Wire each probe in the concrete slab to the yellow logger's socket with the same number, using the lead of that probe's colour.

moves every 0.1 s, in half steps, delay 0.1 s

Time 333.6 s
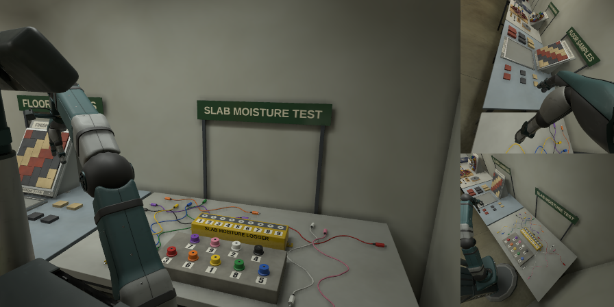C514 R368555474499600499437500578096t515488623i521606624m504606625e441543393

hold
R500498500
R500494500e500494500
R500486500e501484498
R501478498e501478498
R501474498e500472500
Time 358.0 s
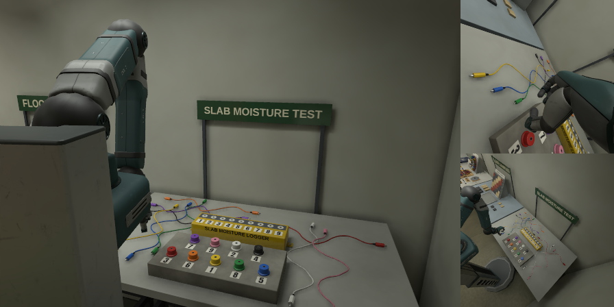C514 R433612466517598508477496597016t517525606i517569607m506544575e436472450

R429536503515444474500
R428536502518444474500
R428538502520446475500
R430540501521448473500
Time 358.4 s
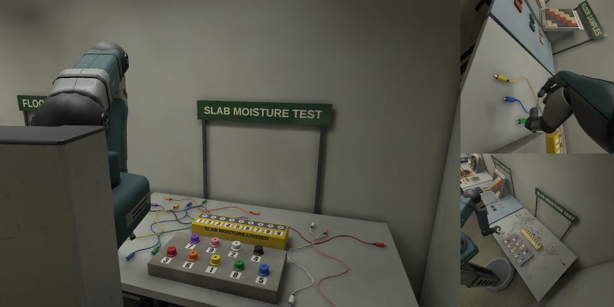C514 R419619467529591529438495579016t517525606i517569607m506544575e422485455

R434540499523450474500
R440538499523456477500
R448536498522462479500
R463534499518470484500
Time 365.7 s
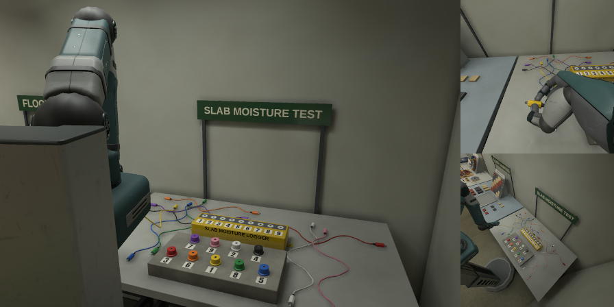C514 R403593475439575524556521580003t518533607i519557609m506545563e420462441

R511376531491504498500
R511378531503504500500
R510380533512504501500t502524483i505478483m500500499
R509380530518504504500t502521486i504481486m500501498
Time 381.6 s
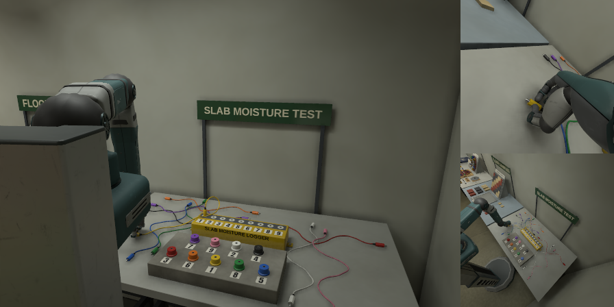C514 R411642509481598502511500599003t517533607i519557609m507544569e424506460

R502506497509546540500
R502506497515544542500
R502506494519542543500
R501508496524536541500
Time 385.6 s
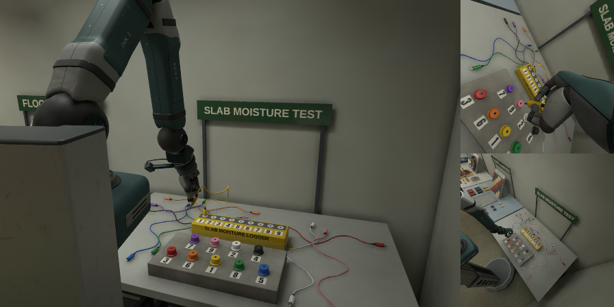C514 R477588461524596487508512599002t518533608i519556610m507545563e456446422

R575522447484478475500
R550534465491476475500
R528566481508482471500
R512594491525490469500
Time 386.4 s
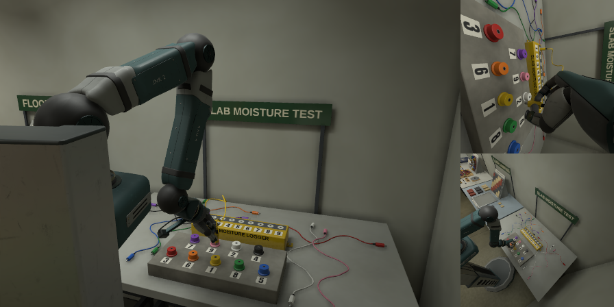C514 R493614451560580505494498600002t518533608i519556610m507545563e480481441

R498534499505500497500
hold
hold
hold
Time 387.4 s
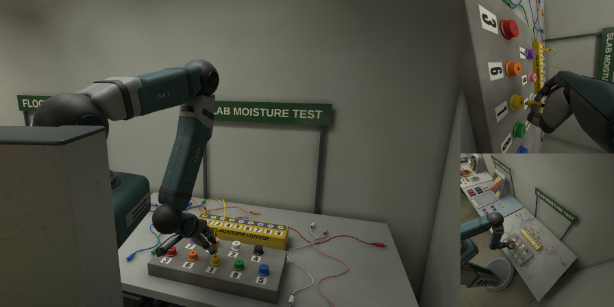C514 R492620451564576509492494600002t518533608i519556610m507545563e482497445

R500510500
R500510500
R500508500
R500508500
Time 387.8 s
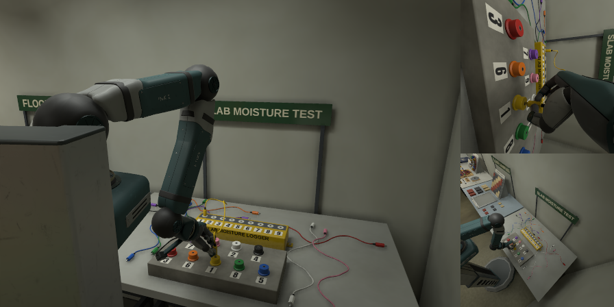C514 R492622451565576510491494599002t518533608i519556610m507545563e482499446

hold
hold
hold
R498506499
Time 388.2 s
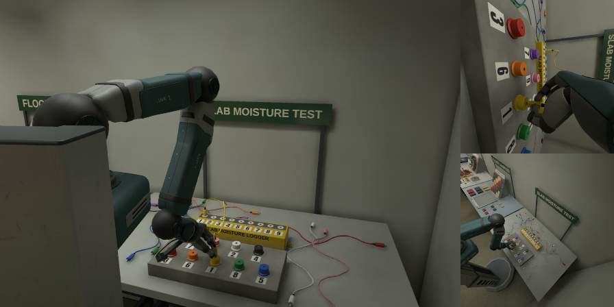C514 R492623451565576510491494599002t518533608i518556610m507545563e482500446

R500508497
R500510497
R500512497
R500512497498500499500t504527480i507473477
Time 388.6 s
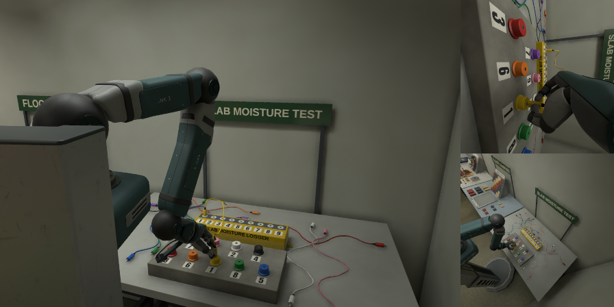C514 R491624451565576510491494599002t517534608i518556610m507545563e483501446

R500512497
hold
R498506496499500502500
hold
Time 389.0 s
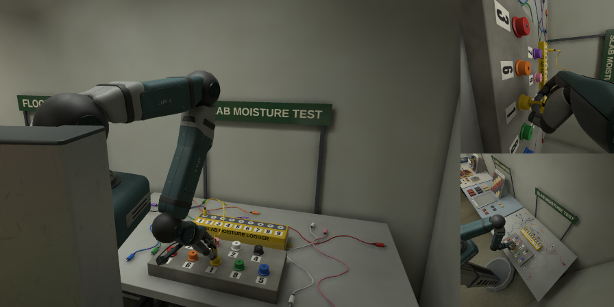C514 R492625451565575510491494599002t516534607i518557611m507545563e483503446

hold
R498500499500500500500
R499496502t503521486i505477483
Rt501508496i502491495
R500496500501500498500t500499500i500501500
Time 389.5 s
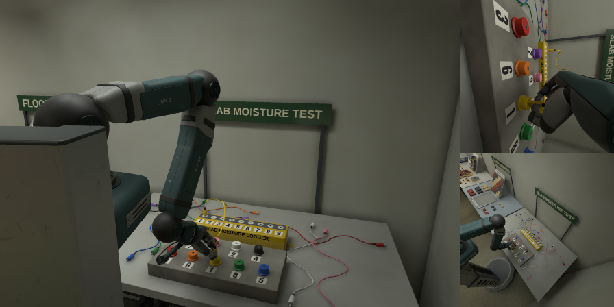C514 R492625451565576510491495599002t517534607i518556611m507545563e483502446

R498498499t500497500i499504500
Rt500495499i499506499
Rt499488500i498515497m500499505
Rt500492500i499511497m500500506
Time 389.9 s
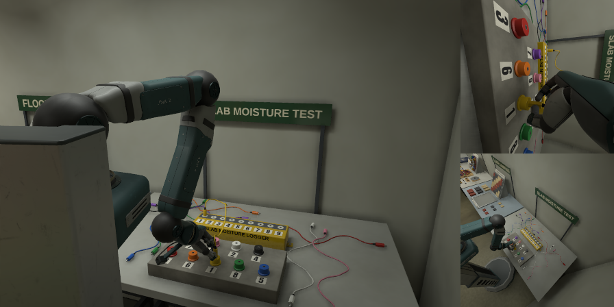C514 R492624451565575510491494599008t517530607i518561610m507545563e483503446

Rt500496499i499506498m500500507
R497496500t501501499i500500499m500500506
R473478505500492500500m500499505
R452456513499486502500
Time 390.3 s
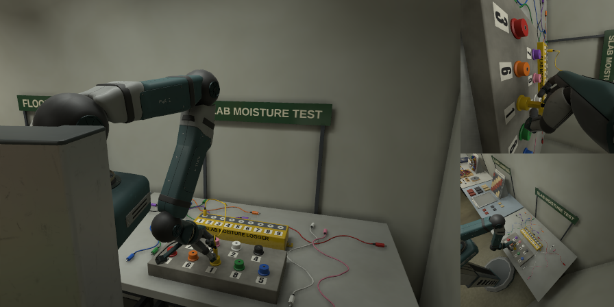C514 R490622451565575512489494599017t517524606i517569608m507544572e481501447

R457430522499490507500
R476412534498498516500
R490404555496504525500
R490404574494508531500
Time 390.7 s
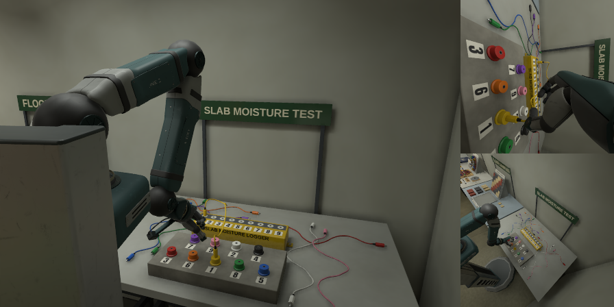C514 R483608457558580513486494599016t517525606i517569608m507543574e473484446

R482410590494510533500m500500501
R473420599494510533500
R464432604494510533500
R456444608495512532500
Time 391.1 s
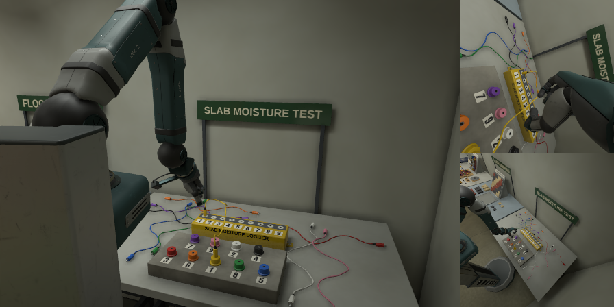C514 R478590476538592506494496600016t517525606i517569608m507543574e459456432

R446456610499512530500
R439466610501512528500
R433476608502512527500
R427484606502514527500
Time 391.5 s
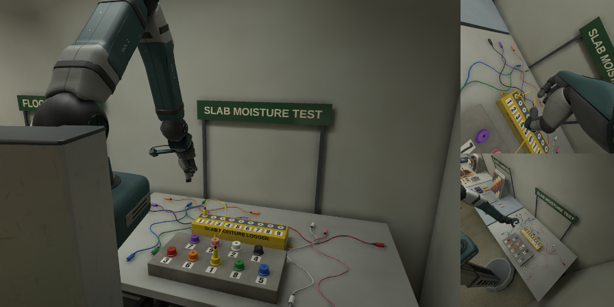C514 R466581500517598502504497600016t517525606i517569608m507543574e450451430

R424494603505514527500
R420502602506514525500
R418508598507514523500
R416514597509514525500
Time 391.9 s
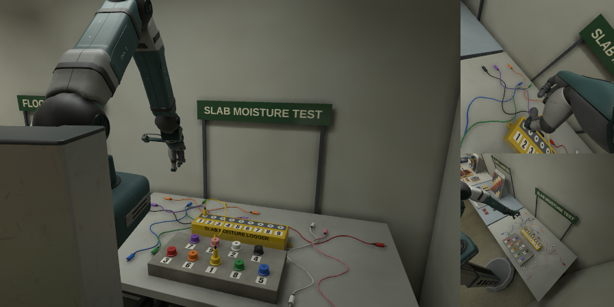C514 R449580522498600503515497599016t517525606i517569608m507543574e444456438

R416518594509514525500
R414524590509514525500
R414530587507516526500
R416534584507516526500
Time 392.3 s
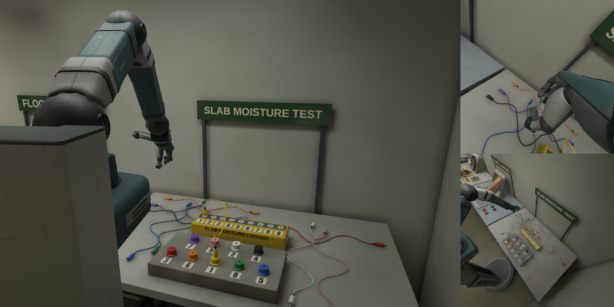C514 R430584542481598509526496596016t517525606i517569608m507543574e437468447

R425536576507514523500
R435536563507514521500
R451538546504512518500
R468536531503510512500
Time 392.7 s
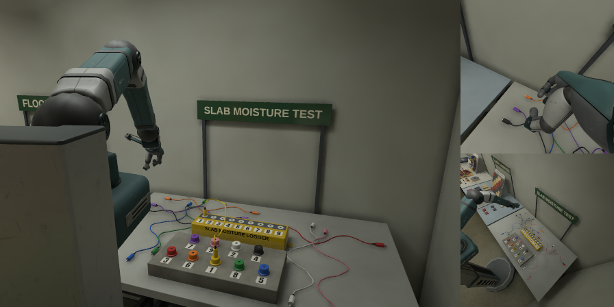C514 R414591557466593515537499593016t517525606i517569608m507543574e430483455

R485522516502506507500
R496508505
hold
hold
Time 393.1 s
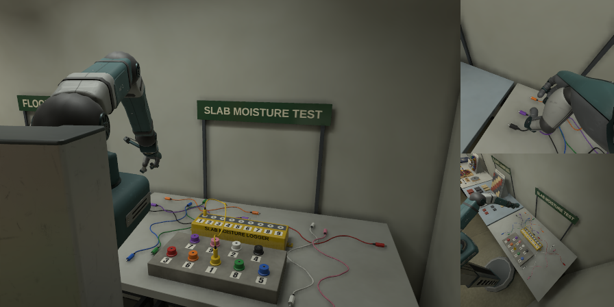C514 R411595561462591517540500592016t517525606i517569608m507543574e428490458

hold
hold
R503500500
hold
hold
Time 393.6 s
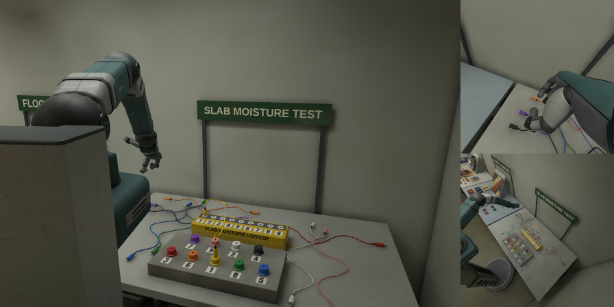C514 R411595560462591517540500592016t517525606i517569608m507543574e428490458

hold
R500502500
R500512500e500512500
R500526500e500526500
R500538500e500538500
R500546500e500546500
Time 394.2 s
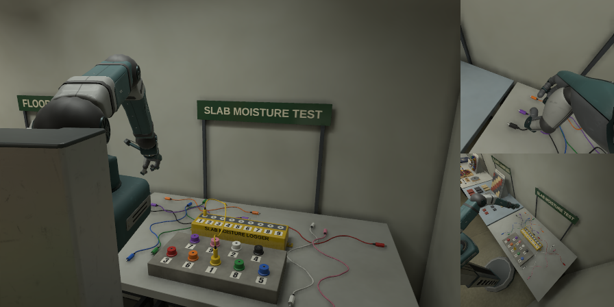C514 R411599560462591517540500592016t517525606i517569608m507543574e428495458

R500554500e500552503
R500548500e499546502
R500540500e500540500
R500538500e500540500
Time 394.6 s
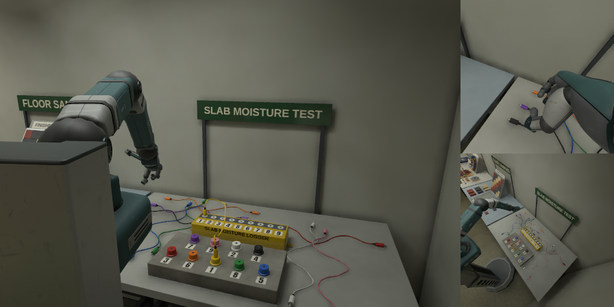C514 R411608560462591517540500592016t517525606i517569608m507543574e428503458

R500540500e500542500
R500542500e500542500
R500540500e500540500
R500540500e500540500
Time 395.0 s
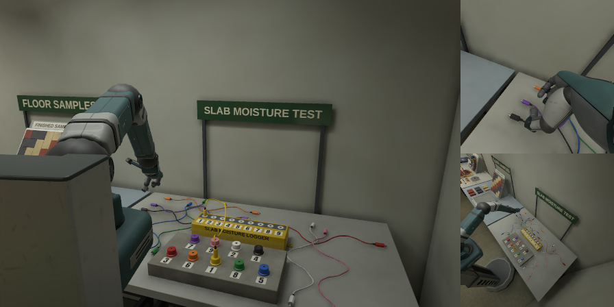C514 R411617561462591517540500592016t517525606i517569608m507543574e428512458

R500540500e500540500
R500540500e500540500
R500538500e500538500
R500534500e501536498
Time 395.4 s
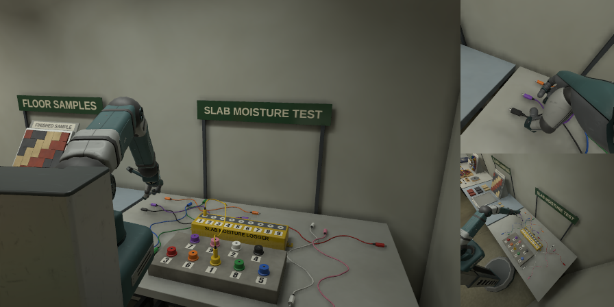C514 R411626561462591517540500592016t517525606i517569608m507543574e428521458

R501530498e500534497
R501522498e500526497
R500510500
hold
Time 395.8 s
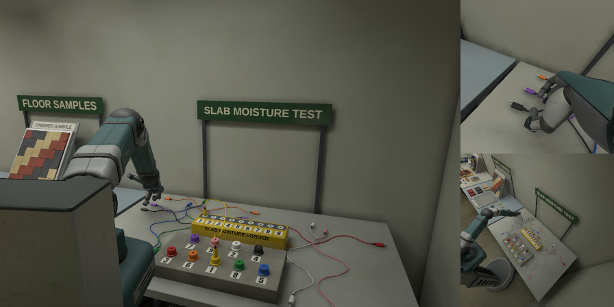C514 R411633560462591517540500592016t517525606i517569608m507543574e428528458

hold
hold
hold
R483510505500498500500
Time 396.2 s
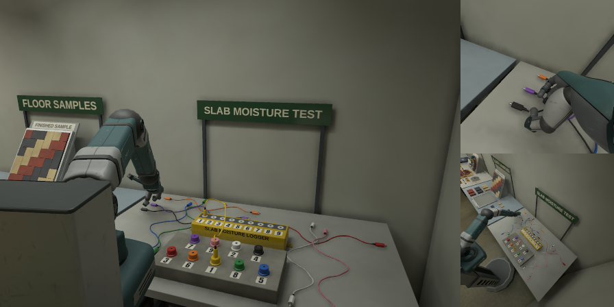C514 R411633561462591517540500592016t517525606i517569608m507543575e428528458

R469520511500496500500
R465528513500496500500
R470532512500496500500
R479532507
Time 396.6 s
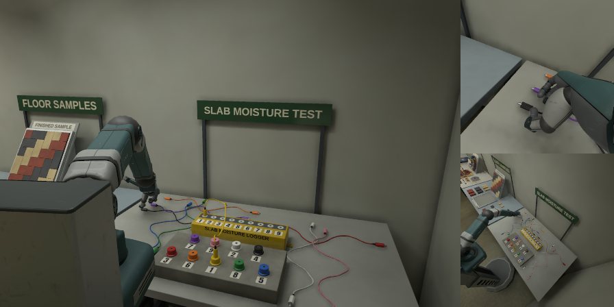C514 R405637563462591515538500593016t517525606i517569608m507543574e426533459

R488528503
R493522502502500501500
R496516502t501505500i501495500
hold
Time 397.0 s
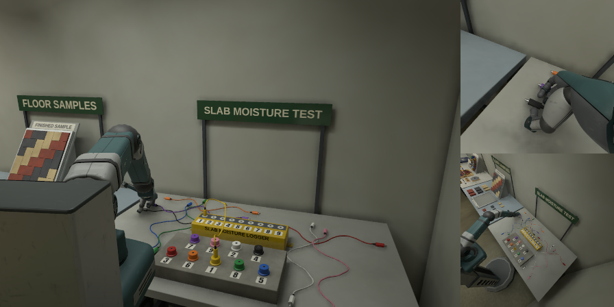C514 R403643564461591515537500593016t517525606i517569608m507543575e424540460

Rt500504500
Rt500502500i500495500
Ri500495500
Rt500502500i500495500
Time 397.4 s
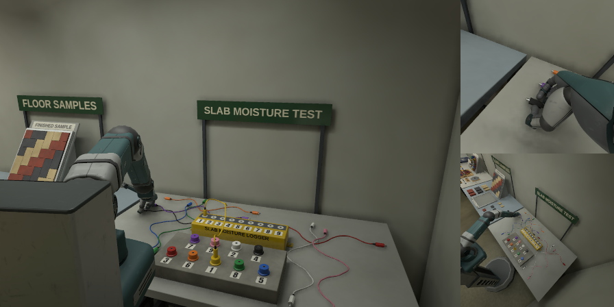C514 R403643564461591516537500593008t518530606i518563608m507543574e424540460

Rt500503500i501495500
Rt500504500i501495500
Ri501495500
Ri500497500
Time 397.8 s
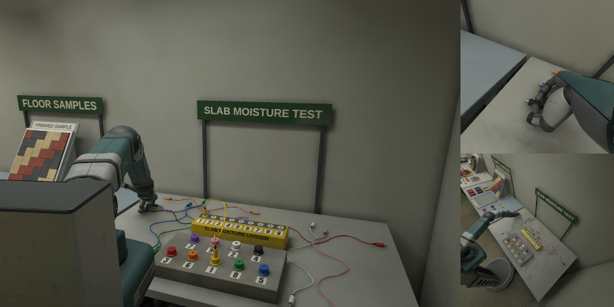C514 R403643564461591516537500593003t518533607i519557608m507543574e424540460

Rt500501499i500498499m500500499
R500502500t500502498i500497498m500500497
R500502500500502503500t501503498i501496498
R501502498506514515500m500500497
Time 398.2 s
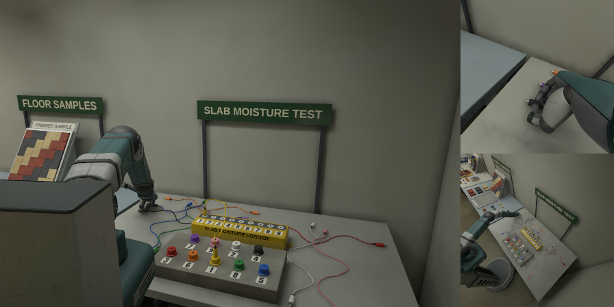C514 R403643564461591516537500593003t518533607i518557609m507543573e424540460

R502504497513526528500t500503499m500500497
R502506497522532537500
R502506497526532541500m500500497
R501506496526526538500
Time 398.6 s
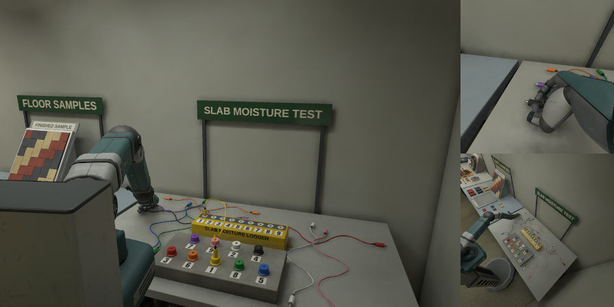C514 R402643564447578534554499584002t518533607i519557609m507543569e424540460

R500504497523518533500
R500504500515510520500m500501498
R500502500
hold
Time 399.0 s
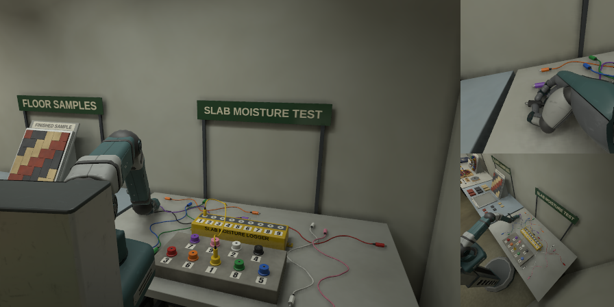C514 R402643564439561550563500578002t518533607i519557609m507544567e424544461

hold
Rt501506497i501493496
Rt501514493i502486492m500500501
Rt502522486i504479484m499500500
Rt503526482i505475480m500500498
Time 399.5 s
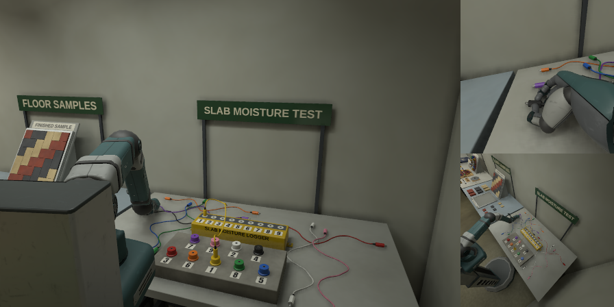C514 R402643564439561550563500578002t518533607i519557609m507544566e424544461

R500498500
R500490500t503527482m500500497
R500460497m500501498
R499428492t504527481
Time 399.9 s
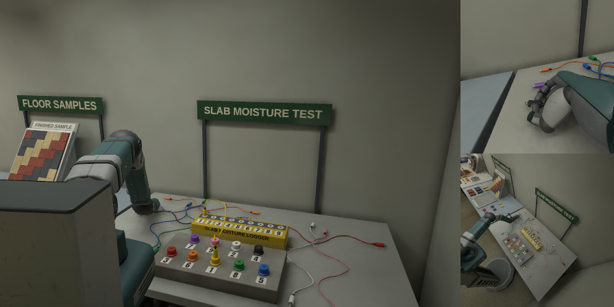C514 R402642564439561550563500578002t518534607i519557609m506544564e424543460

R496402476
R492390458500498500500
R489390443
R489392436500496500500
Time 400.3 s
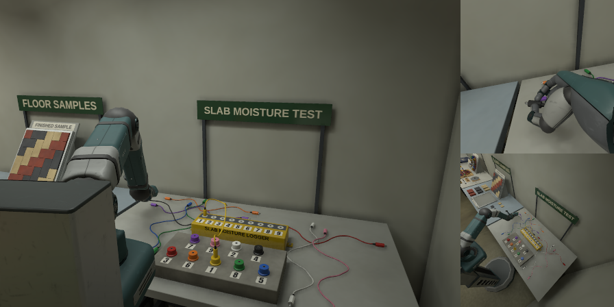C514 R402623559438561550563500578002t518534608i519557609m506545563e425524456

R493388451
R497380475
R502376494497500500500
R505374507
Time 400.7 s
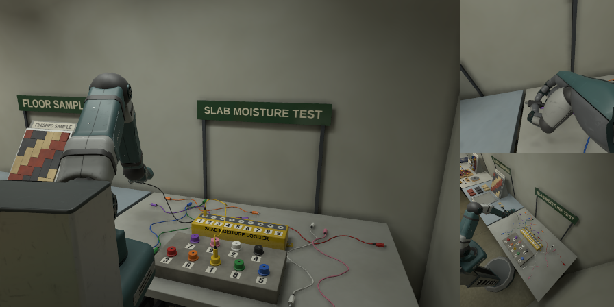C514 R401599549438561550562499579002t518534608i519557609m506545563e425502444

R507374511500502500500
R509372512
R509372512
R505374509
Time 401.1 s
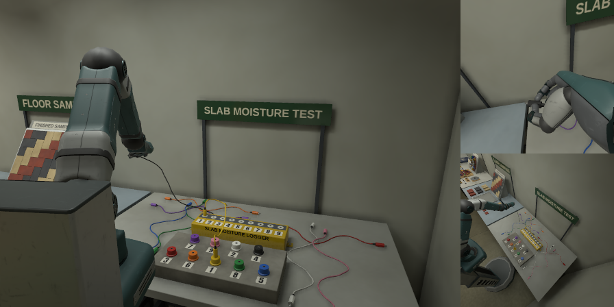C514 R403572551438561550563500578002t518534608i519557609m506545563e428489432

R503374505500500500500
R503372500
R501372496500498497500
R497374490501496493500
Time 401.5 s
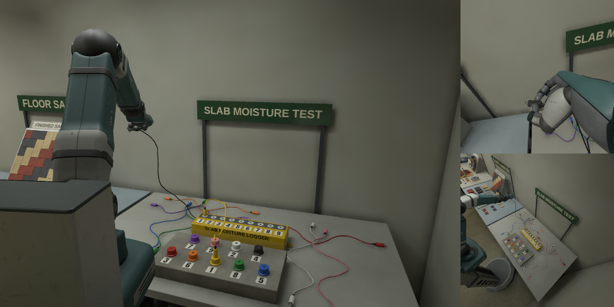C514 R404544552439561550563500578002t518534608i519557609m506545563e429481421

R491386483501490486500
R484402472502484478500
R475434455501480476500
R472462445501480476500
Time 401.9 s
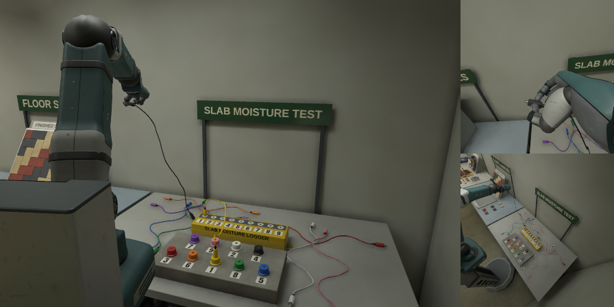C514 R402518547443568546556491583002t519534607i519557609m506545563e430475410

R481484462501486483500
R493496487
R497502500
hold
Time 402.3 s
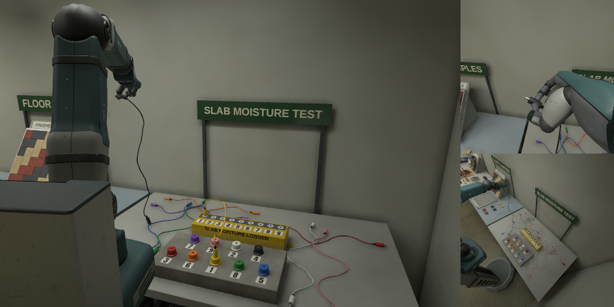C514 R399515540446573542548486587001t519535607i519557609m506545563e430473405

hold
hold
R500500500
R498500499
